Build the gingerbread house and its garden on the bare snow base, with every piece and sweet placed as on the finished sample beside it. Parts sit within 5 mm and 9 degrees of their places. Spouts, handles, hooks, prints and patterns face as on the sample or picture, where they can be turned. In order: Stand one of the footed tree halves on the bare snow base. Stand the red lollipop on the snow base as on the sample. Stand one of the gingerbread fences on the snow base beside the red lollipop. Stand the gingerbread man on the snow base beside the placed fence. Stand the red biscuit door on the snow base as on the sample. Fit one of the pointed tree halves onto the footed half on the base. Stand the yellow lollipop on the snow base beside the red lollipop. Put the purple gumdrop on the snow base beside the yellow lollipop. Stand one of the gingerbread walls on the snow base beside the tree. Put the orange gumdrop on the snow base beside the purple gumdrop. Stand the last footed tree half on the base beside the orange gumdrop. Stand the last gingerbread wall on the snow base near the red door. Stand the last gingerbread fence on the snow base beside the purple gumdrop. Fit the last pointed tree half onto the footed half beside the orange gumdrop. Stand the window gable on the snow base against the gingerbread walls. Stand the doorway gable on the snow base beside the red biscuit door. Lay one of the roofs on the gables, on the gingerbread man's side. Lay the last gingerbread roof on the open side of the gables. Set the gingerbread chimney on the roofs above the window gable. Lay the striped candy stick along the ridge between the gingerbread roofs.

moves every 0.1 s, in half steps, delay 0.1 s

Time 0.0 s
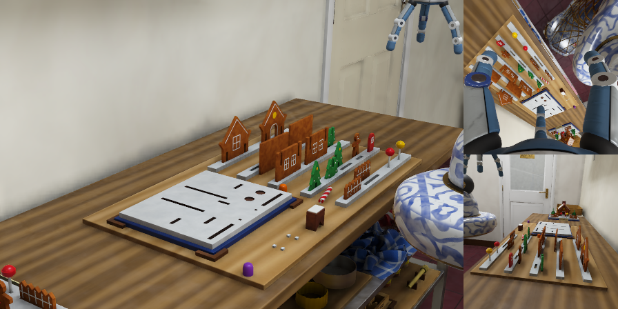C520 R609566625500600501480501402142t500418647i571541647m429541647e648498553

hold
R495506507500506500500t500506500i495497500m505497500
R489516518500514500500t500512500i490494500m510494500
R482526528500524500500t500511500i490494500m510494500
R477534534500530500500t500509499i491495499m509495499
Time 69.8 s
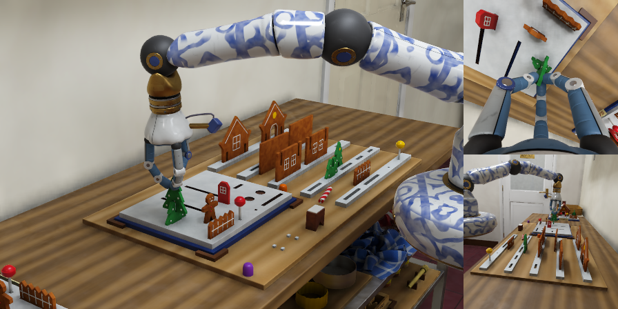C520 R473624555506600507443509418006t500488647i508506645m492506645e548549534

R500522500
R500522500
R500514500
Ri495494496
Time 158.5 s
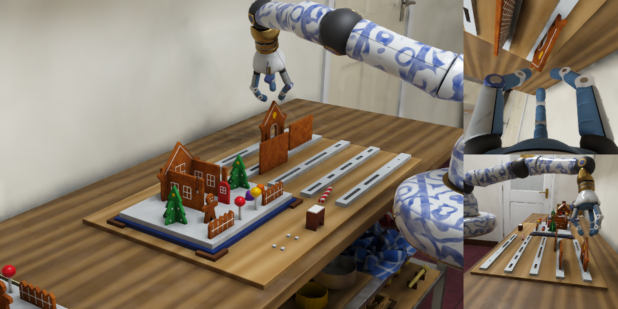C520 R531615696515590541416490553034t500475647i522513647m478513646e559557598

R500534503i496497500m504498500
R500540500t500504499i496498499m504498499
R500540500t500510496i488493495m512493495
R500536500t500505500i496498500m503498500
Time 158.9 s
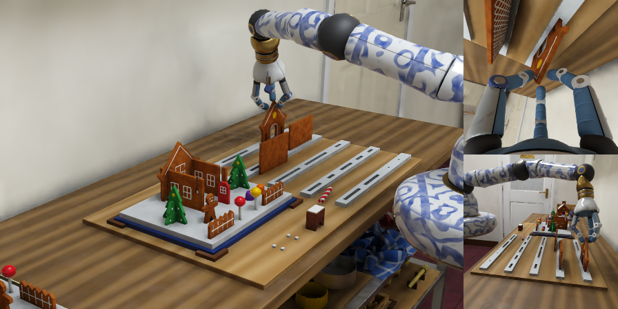C520 R531623697515590541416490553020t500482646i516509645m484509645e558560598

R500522500i498499501m503498501
R500508500t500496502i500500502
Ri497498501m502499501
Rm503498500
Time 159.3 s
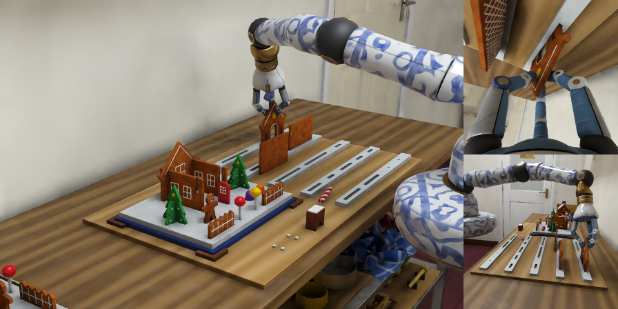C520 R531626697515590541416490553015t500482647i513507646m487508646e557561598

Rt500509497i492495496m508495496
R500496500t500503500i499499500m501499500
R500478500t500504501m500500501
R500460497t500505498i493495496m506496497
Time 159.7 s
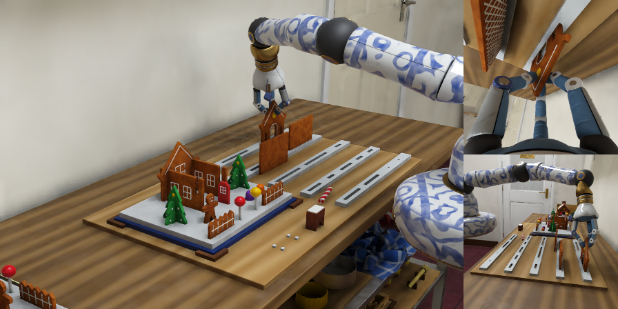C520 R531624697515590540416490553009t500485647i510506646m490506646e557560598

R495454483t500513492i482489487m517490488
R487458466499500499500t500516490i479487484m520488485
R478462438t500514492i484491489m515491490
R470468414t500516491i482489487m516490488
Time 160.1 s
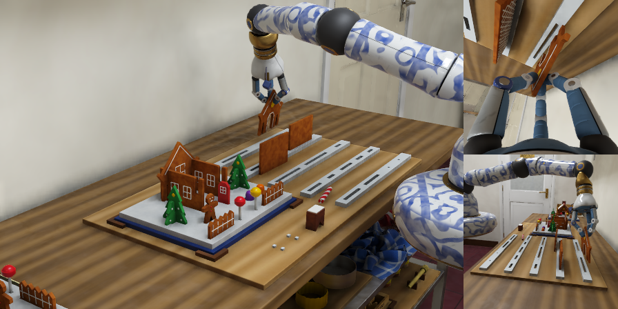C520 R529616690515590540416491553002t500487645i506504644m494504644e555553592

R466472401499502496500t500517490i481488486m518488487e471468412
R466474398t500518490i480487485m519488486e475476414
R464476399497502497500e482478416
R466476398497502497500
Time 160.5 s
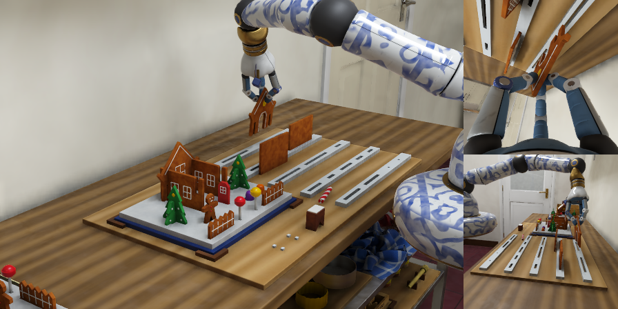C520 R521610668517590540416492554002t500487645i506504644m494504644e550547573

R466476398i481488486
R465478397497502497500t500517490i482488486m517488487
R464478399497502497500
R464478399497502497500e498494436
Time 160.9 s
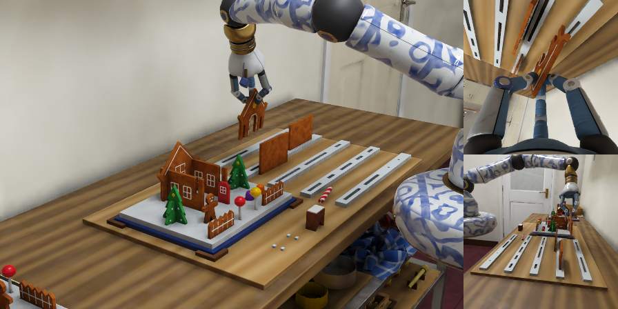C520 R514605647519590538417494555002t500487645i506504644m494504644e550542557

R464478399499502496500i483488487m516489488
R466478398
R466480401497500497500
R466482398497502497500
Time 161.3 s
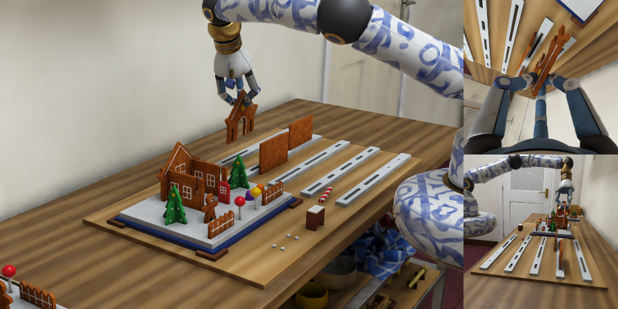C520 R506601625520590538417496556002t500487645i506504644m494504644e551540544

R464484399497502497500e503506456
R465484397497502497500e502510458
R466488398e502510463
R464492399497502497500e503512470
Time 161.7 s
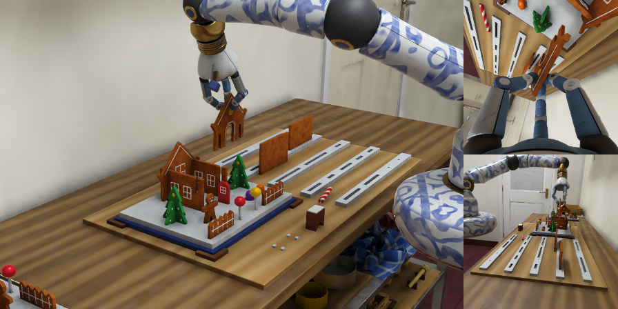C520 R498597603522590537418497557002t500487645i506504644m494504644e551542534

R464498399e498516474
R467506402497500497500e495520477
R472518417497500497500
R477522437
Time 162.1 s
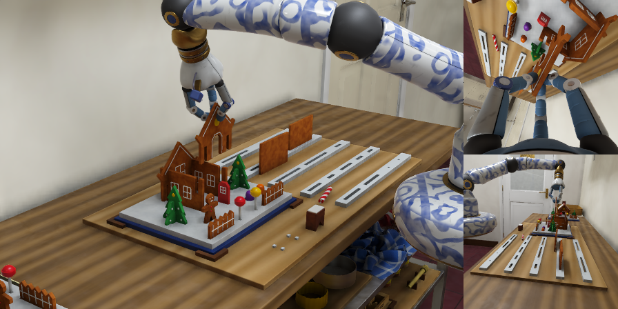C520 R491599583524590536418499557002t500487645i506504644m494504644e551546529

R489516467
R496506490i484488487m515488488
hold
hold
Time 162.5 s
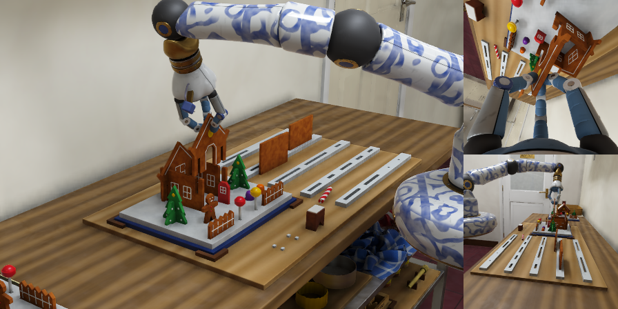C520 R489601579524590535418500557002t500487645i506504644m494504644e550548528

hold
hold
R501498501
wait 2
Ri484487488
hold
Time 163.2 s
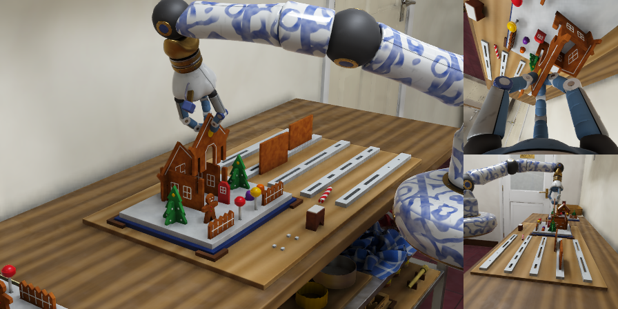C520 R489601579524591535418500557002t500487645i506504644m494504644e550547528

hold
R500500503494502500500
R500502506490504501500i485487488m514488489
R500506506
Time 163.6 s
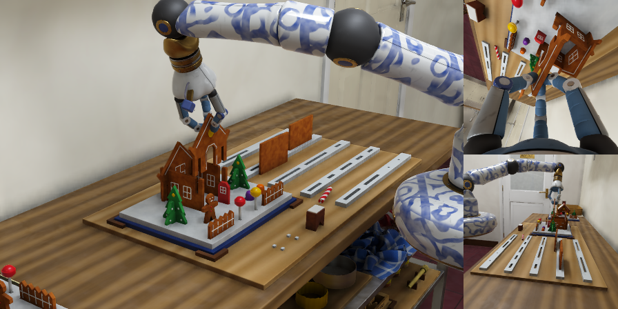C520 R489601579525592531419502559002t500487645i506503644m494504644e550547530

R499508501497502500500
R500510500
R501514501
R500522500
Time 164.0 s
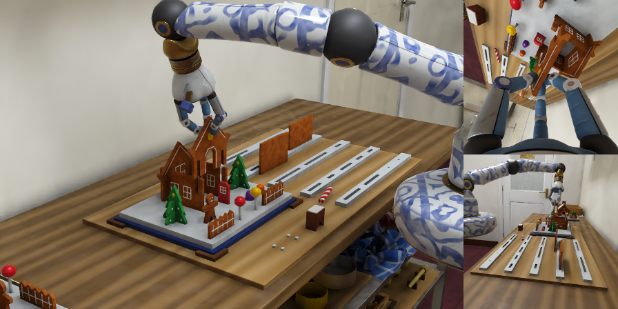C520 R489604580525592530419503559002t500487645i506503644m494504644e550548531

R500530500
R500534500
R500534500i486487489m513488490
R500530500
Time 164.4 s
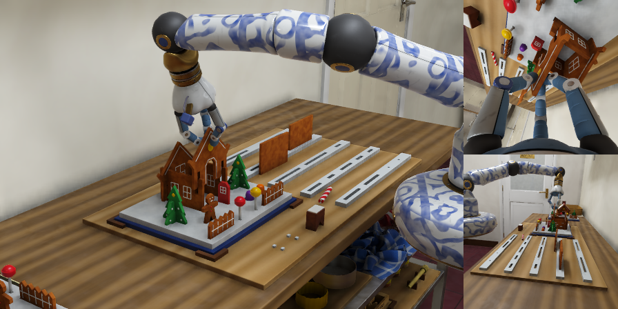C520 R489611580525592530419503559002t500487645i506503644m494504644e549550530

R500526500
R501528499
R500534500
R500532500
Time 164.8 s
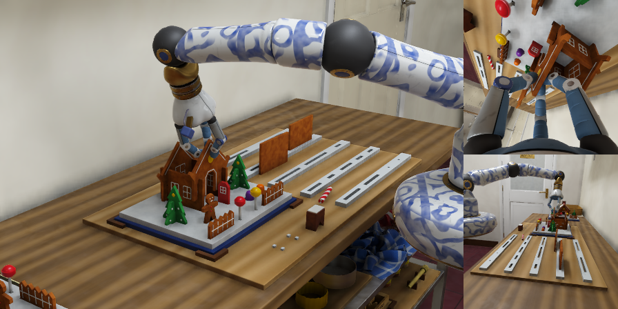C520 R489617580525592530419503559002t500486645i506503645m493504644e548553529

R500524500e498516491
R501512499
R500504500t500517490i487487489m512488490
hold
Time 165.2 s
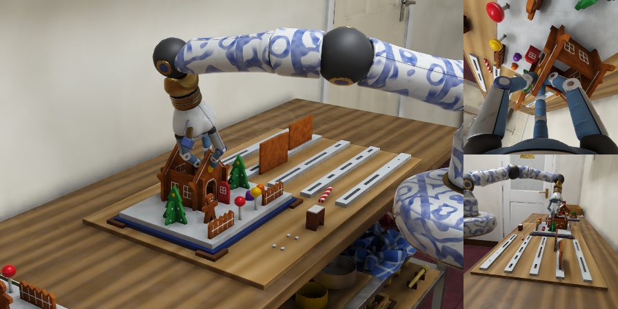C520 R489621579525592530419503559002t500486645i506503645m493503644e548555528

hold
Rt500513493i490491492m509491493
Rt500505498i496497498m503497498
Rt500499500i501500500m499500500
Rt500499500i501501500m499501500
Rt500499500i502501500m498501500
Rt500499500i502501500m498501500
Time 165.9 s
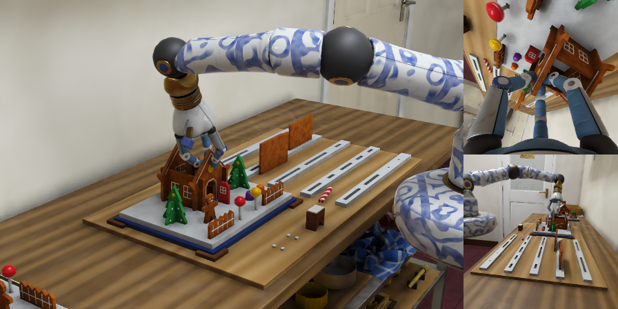C520 R489621579525592530419503559007t500484646i507504645m492505644e548555528

Rt500495499i506503500m493503500
Rt500494500i510505501m491505502
hold
Rt500499501
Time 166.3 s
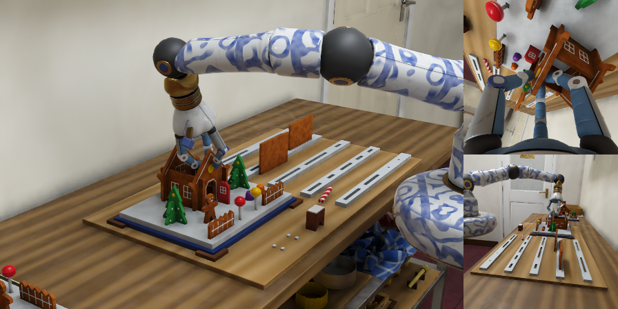C520 R489621580525592530419503559022t500478646i515508645m484509646e548555528

R500494500t500501501i502502501
R500472500
R500448500t500501500
R501436504
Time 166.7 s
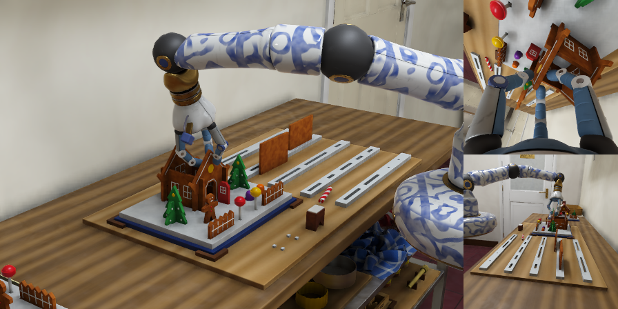C520 R489615580525592530419502559024t500479647i518510646m483510646e548552528

R507440510499500501500t500498500i503501501m497502501
R519458532497500503500t500495500i505503500m495503500
R533478557496500504500m495503500
R545496578493500504500e509472513
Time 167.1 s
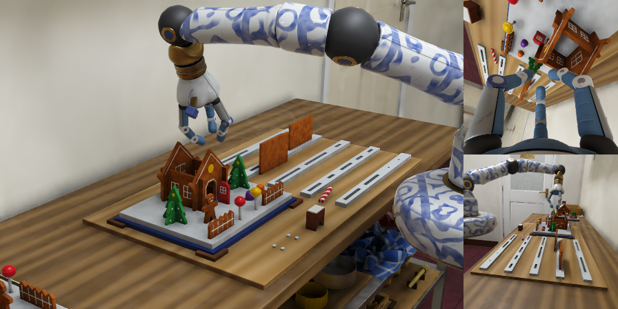C520 R493606586523593528419502559033t500475647i521512647m479512646e551545531

R550506590491500505500
R553512596493500507500
R556514596493500507500
R554514594494500505500
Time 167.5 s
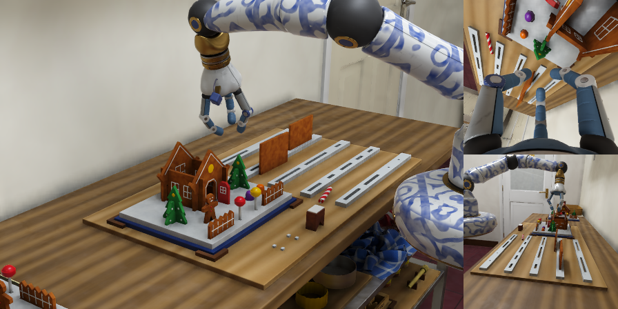C520 R504608606519596522419502559035t500474647i523513646m478513646e552539537

R553514596494500505500e502484550
R553516596493498507500e501488554
R556516596493500507500e502490561
R554516594493500507500e504492567
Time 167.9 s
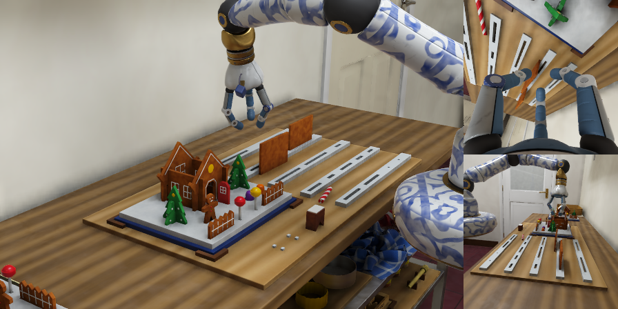C520 R516612626514598516419502558036t500474647i523513646m478513646e553536549

R553516596494500508500e504496572
R553516596494500508500e507500575
R554516594493500507500e509506581
R554516594493500507500e513510585
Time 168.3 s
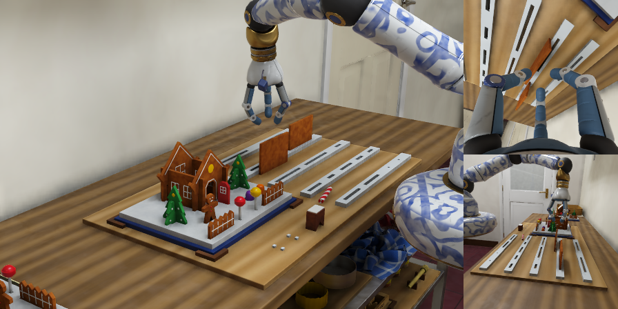C520 R528616646509599511419501558036t500474647i523513646m478513646e554536566

R553516596493500507500e516514588
R554516597493500507500e522518591
R556518596493498507500e526526593
R554518594494498508500
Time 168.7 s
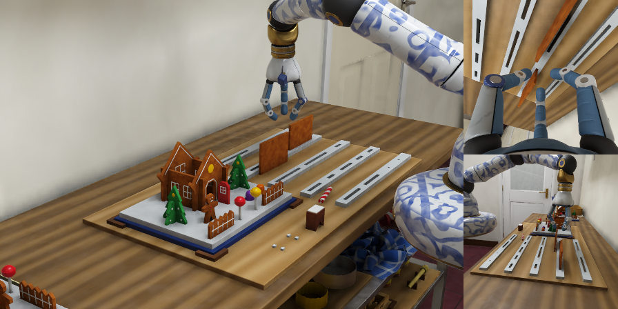C520 R539619666505600505418501558036t500474647i523513646m478513646e559540586

R553520593494500508500
R545518581495500507500
R536516562497500506500
R520508533
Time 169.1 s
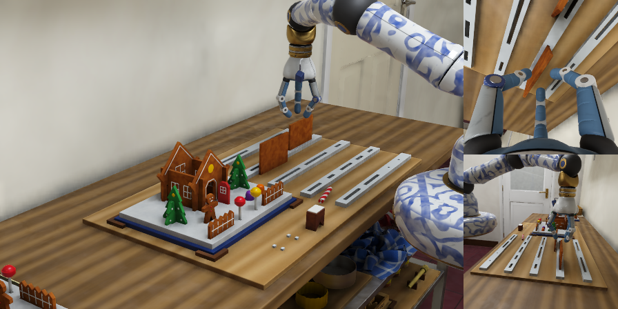C520 R549623683501600500418500558036t500474647i523513646m478513646e567548604

R508504512
R501498501500500500500
R500498500
hold
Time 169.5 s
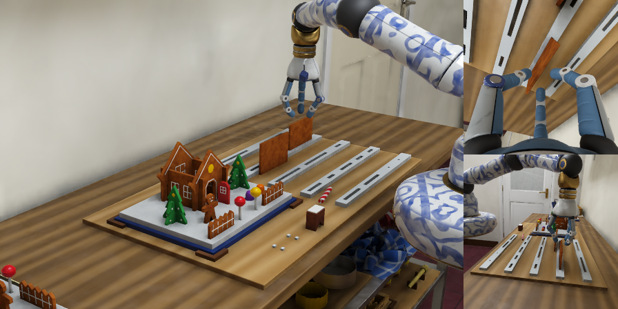C520 R550624684500600500418500558036t500474647i523513646m478513646e568549606

hold
hold
R499500499
hold
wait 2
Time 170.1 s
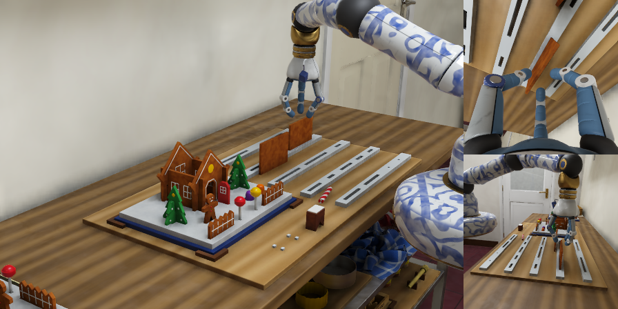C520 R550624684500600500418500558036t500474647i523513646m478513646e568549605

R500508500t500503500i498499500m502499500
R499518501500498500500t500505500i496497500m504498500
R499526501
R500528500t500505500i494497500m505497500
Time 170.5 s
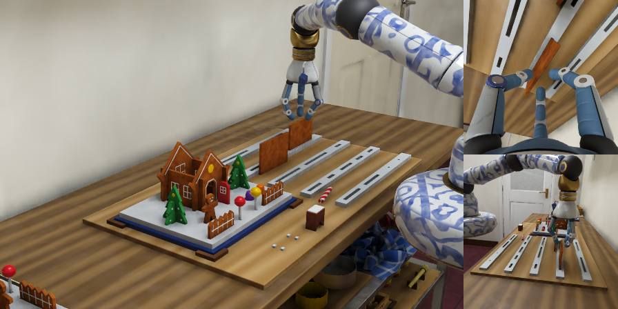C520 R550627684500600500418500557028t500478647i520511647m480511646e568550606

R500528500t500505500i491495500m509495500
R500526500t500505500i494497500m509495500
R500516500t500505500i495497500m504498500
Rt500505500i497498500m503498500
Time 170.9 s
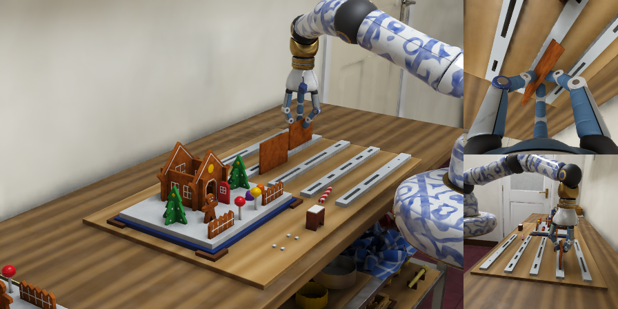C520 R550632684500600500418500557013t500484647i513507647m488507647e567552607

Rt500503499i496497498m504498498
Rt500510495i486492492m514492492
Rt500517490i479487485m522487485
R500496500i481489487m519488487
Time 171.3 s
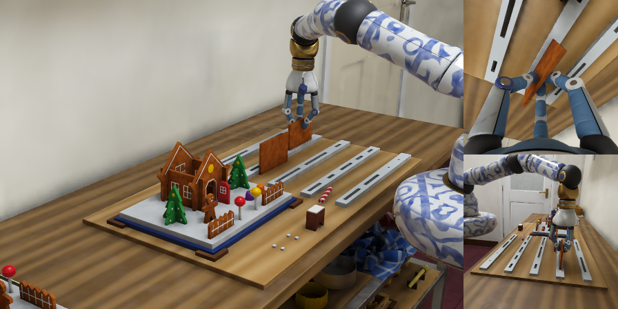C520 R550632684500600500418500557004t500487646i507505645m493505645e567552606

R500474500i485490489m515489489
R499448499t500514492i486490490m513490490e502482493
R495434491500498503500t500514493i487490491m513490491e502472487
R488432481498492504500
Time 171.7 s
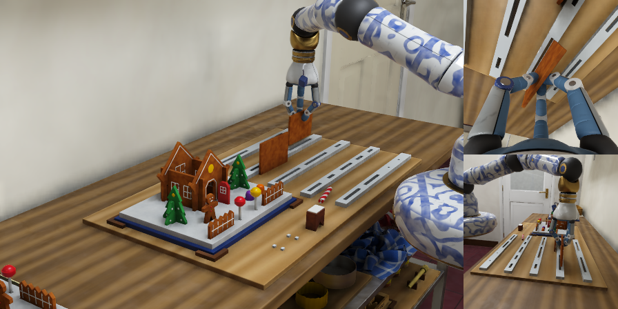C520 R549624684499600500417499556003t500488646i507505644m494505644e567548605

R476434462498484510500i485490490m515490490
R463440442498476513500t500513493i485491490m514490490
R455448427498470515500i486491491m514491491
R452456424496468517500t500512493i487492491m513491491
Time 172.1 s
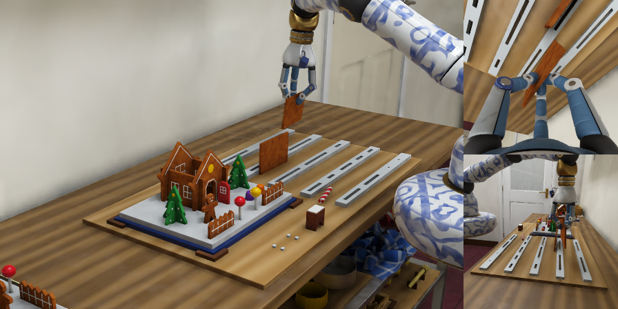C520 R542611673491600498410492542003t500487646i507505645m494505645e568536595

R449462421495468518500t500512494i488492492m512492492e502454449
R448468423496468517500t500511494
R448472423496468517500
R449472421495466518500
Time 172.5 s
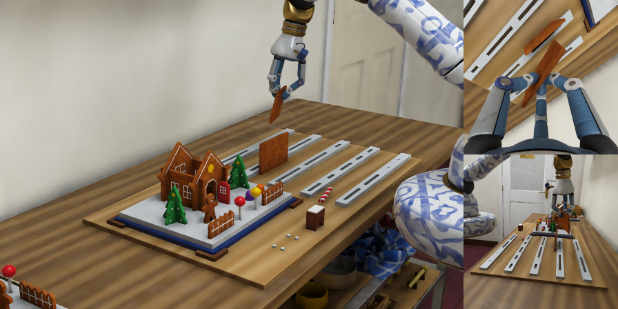C520 R530604656479598493404481520003t500487646i507505645m494505645e569526585

R448472420495466518500
R448474420495468518500
R448476420495468518500
R449478421495466518500e507482475
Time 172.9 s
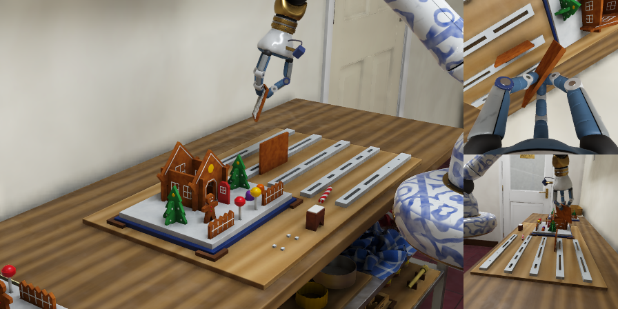C520 R519598639469594484405468497003t500487646i507505645m494505645e572519578

R448478423495466518500e504486475
R447478421495466518500
R447480421496468520500
R447480421496468520500
